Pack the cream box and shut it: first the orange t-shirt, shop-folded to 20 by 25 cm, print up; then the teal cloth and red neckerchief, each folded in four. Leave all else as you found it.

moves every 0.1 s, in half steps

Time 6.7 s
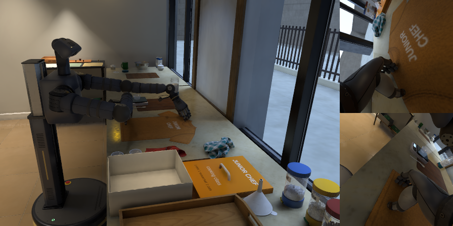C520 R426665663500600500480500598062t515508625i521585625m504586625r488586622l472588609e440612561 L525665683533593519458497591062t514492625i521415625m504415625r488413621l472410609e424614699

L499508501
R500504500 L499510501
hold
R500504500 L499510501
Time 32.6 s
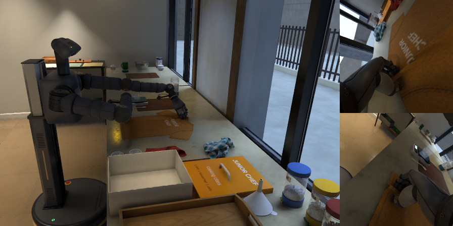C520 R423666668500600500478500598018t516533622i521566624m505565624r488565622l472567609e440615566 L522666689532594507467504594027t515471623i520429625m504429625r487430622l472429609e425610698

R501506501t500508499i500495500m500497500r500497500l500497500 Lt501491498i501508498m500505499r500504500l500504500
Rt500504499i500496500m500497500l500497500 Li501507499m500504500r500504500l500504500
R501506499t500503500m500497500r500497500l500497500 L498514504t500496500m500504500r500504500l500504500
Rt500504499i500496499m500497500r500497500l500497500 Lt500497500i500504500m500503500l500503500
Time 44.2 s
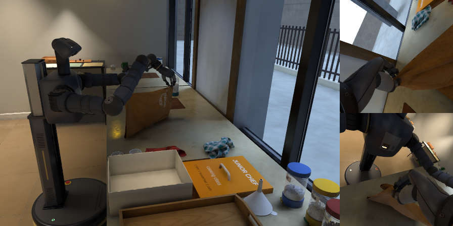C520 R442601609500600500421500561000t516540623i521556625m503553625r488549622l472551609e435595539 L503609689525594523415511551003t515461623i522443625m504443624r487448622l472445609e414607728

R526524478 L526526478497500494500
R526524478 L527526477497500494500
R529526478 L529526478497500494500
R529528478e495502489 L529526478497500494500
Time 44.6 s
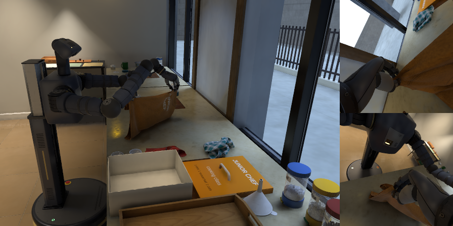C520 R448607604500600500421499561000t516540623i521556625m503553625r488549622l472551609e433596535 L509615684529593521415515551003t515461623i522443625m504443624r487448622l472445609e416611724

R527526477e492492483 L527526479e506510483
R527524477e493494487 L526526478499500496500e505508485
R529524478 L526524478497500494500
R529526478 L527528479497500494500
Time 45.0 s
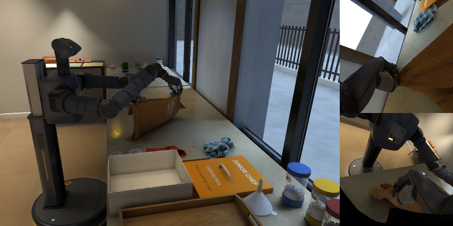C520 R454612600500600500421500561000t516540623i521556625m503553625r488549622l472551609e432596533 L515620679532593519416518550003t515461623i522443625m504443625r487448622l472445609e417613720

R529526478e497502494 L529526478496500496500
R527526477e496490493 L529526478496500496500
R527522477e497492494 L527524477497500494500
R529522478 L527522477497500494500
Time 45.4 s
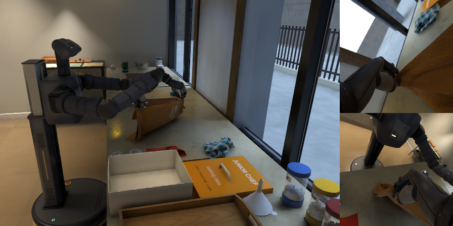C520 R460617595500600500421500561000t516540623i521556625m503553625r488549622l472551609e431596531 L521626674535592517416522550003t515461623i522443625m504443625r487448622l472445609e420615715

R529524478 L527522477496500493500
R529526475 L529526478496500493500
R530524477e501496501 L529524478497500494500
R529524478e500488500 L529524478497500494500
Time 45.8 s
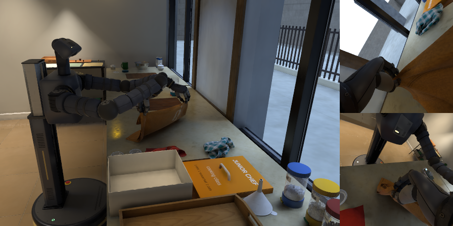C520 R467623590500600500421500561000t516540623i521556625m503553625r488549622l472551609e431597531 L528631669538591515417527549003t515461623i522443625m504443625r487448622l472445609e421617709

R529522478e504492504 L529522478496500493500
R529522475 L527524477496500493500
R529524475 L529524478497500494500
R527522479 L527522479497500494500
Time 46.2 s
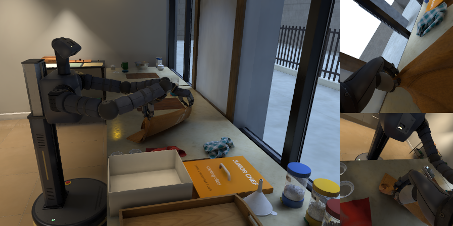C520 R473628585500600501421499561000t516540623i521556625m503553625r488549622l472551609e431597532 L534637664542590512419531549003t515461623i522443625m504443625r487448622l472445609e423617702

R524518482 L523516481497500494500
R519512485 L517514486499500496500
R513508490 L513510490
R506504494 L506504494500500497500
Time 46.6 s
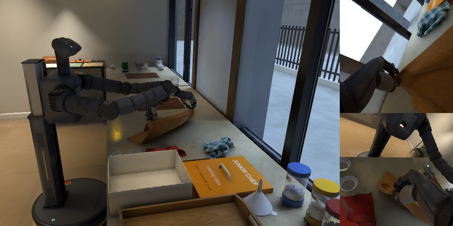C520 R477631582500600500421500561000t516540623i521556625m503553625r488549622l472551609e432598534 L538639661544589511419534549003t515461623i522443625m504443625r487448622l472445609e424617697

R501502499 L501500499
hold
hold
hold
hold
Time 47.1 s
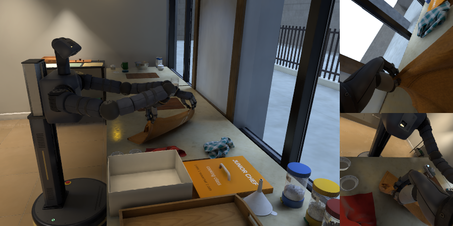C520 R477631582500600500421500561000t516540623i521556625m503553625r488549622l472551609e433598534 L538639661545589511420535548003t515461623i522443625m504443625r487448622l472445609e424617696

hold
hold
R494496503 L496496504
R490490507e499484496 L490490507499500501500
R484486512e495474491 L484484512
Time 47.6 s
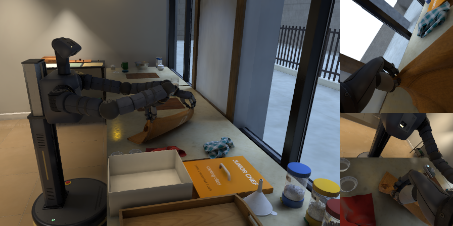C520 R476630583500600500421500561000t516540623i521556625m503553625r488549622l472551609e432597533 L537638662545589511419534548003t515461623i522443625m504443625r487448622l472445609e424617698

R478482515 L478480515
R474480519 L474482519
R471480522499500501500 L473482521
R471484522 L470484523
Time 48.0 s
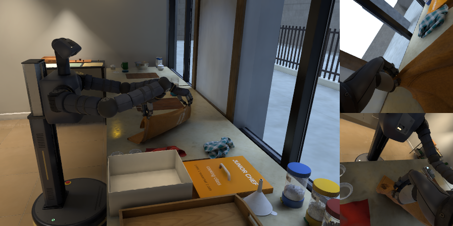C520 R470626587500600499421500561000t516540623i521556625m503553625r488549622l472551609e431594531 L531634667545589511419535548003t515461623i522443625m504443625r487448622l472445609e422620705

R470488523 L470486523
R468488525 L470488523
R468488525 L470490523
R468490525 L470492523
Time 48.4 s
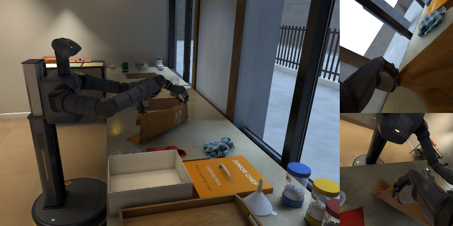C520 R464624592500600499421500561000t516540623i521556625m503553625r488549622l472551609e430594530 L525632672545589511420535548003t515461623i522443625m504443625r487448622l472445609e418622713

R467494526 L470494523
R467498523499500499500 L470496523
R467500523 L471500522
R470506523499500496500e495498491 L473504521
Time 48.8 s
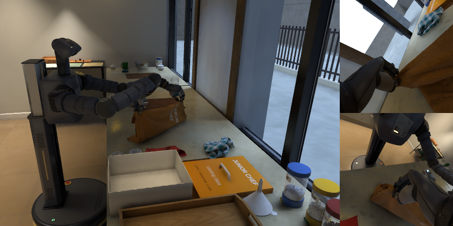C520 R458623597501600498421501561000t516540623i521556625m503553625r488549622l472551609e430594529 L519631676545589511420535548003t515461623i522443625m504443625r487448622l472445609e414625720

R470514523499500496500e496498493 L475510521
R471520522496500496500e497498497 L475518521499498499500
R471524522496500496500 L476522518e478518529
R473524521496500496500 L477524519
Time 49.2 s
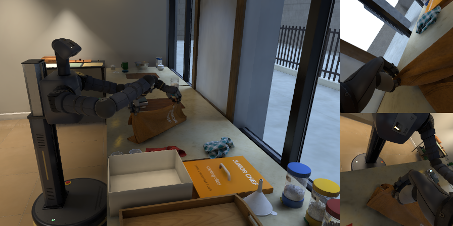C520 R451628602505600496421506561000t516540623i521556625m503553625r488549622l472551609e429593528 L513635681545588511419535547003t515461623i522443625m504443625r487448622l472445609e409628726

R473526521496500496500 L477518519
R473528521497500494500 L477522516
R473526521497500494500e504520504 L478520515499500499500
R474524519496500496500 L478520518
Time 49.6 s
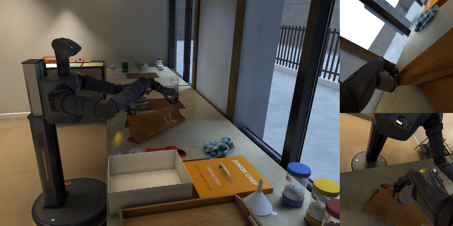C520 R445634606508599492421511561000t516540623i521556625m503553625r488549622l472551609e429596528 L508640684546588510420536547003t515461623i522443625m504443625r487448622l472445609e404631731

R474526519497500494500 L478520518499500499500
R474528519497500494500 L480522516
R474528519496500496500 L480522514499500499500
R476528518496500496500 L481522515499500499500
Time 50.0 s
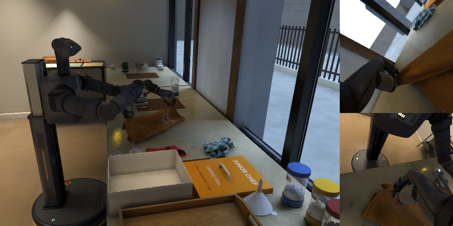C520 R440640610512599490422516560000t516540623i521556625m503553625r488549622l472551609e430598530 L504644687547588510420538547002t515461623i522443625m504443625r487448622l472445609e399634735

R476528518497500494500 L481524515
R476528518497500494500 L481522515499500499500
R476528518496500496500 L480522514
R476530518494500494500 L481522515499500499500
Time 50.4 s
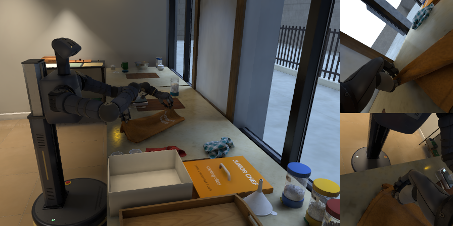C520 R435646614516598487423521560000t516540623i521556625m503553625r488549622l472551609e432600532 L500649690548587509420539547002t515461623i522443625m504443625r487448622l472445609e393637739

R477528519496500493500 L481524515500500497500
R477528519497500494500e508500514 L481524515500500497500
R476528518496500496500 L481522512499502499500
R476528518496500496500 L481522515499500499500
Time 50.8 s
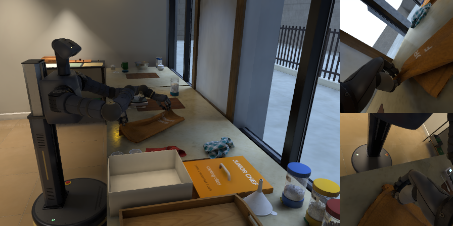C520 R430652618520596483424526559000t516540623i521556625m503553625r488549622l472551609e434600536 L496654694549587508421540547002t515460623i522443625m504443625r487448622l472445609e388639742

R476528518497500494500 L483522514499500499500
R478528515497500494500m501496498 L484522512499500499500
R481524512 L486518511499500499500
R486520511497500497500 L488514508499500499500
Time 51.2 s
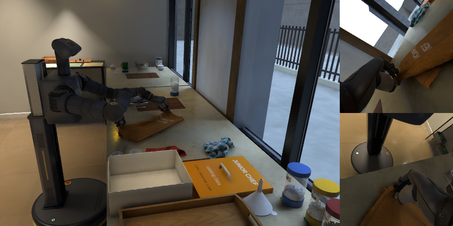C520 R426658621523595481425530558000t516540623i521556625m504553625r488549622l472551609e435602540 L493658696550586507422542546002t515460623i522443625m504443625r487448622l472445609e383641744

R490514510 L491510505
R494506506
L499502501
hold
hold
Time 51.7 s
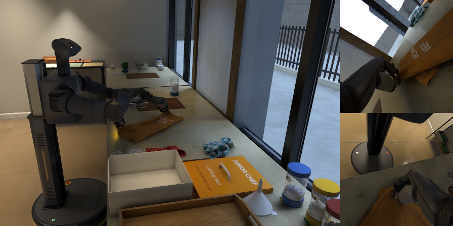C520 R425659622524595481425531558000t516540623i521556625m504553625r488549622l472551609e436603541 L492660697550586507422542546002t515460623i522443625m504443625r487448622l472445609e381641745

hold
R499502499
R497504500 L499502501499500501500
R497508503 L497506503498502504500
R497508503 L496508504498502504500
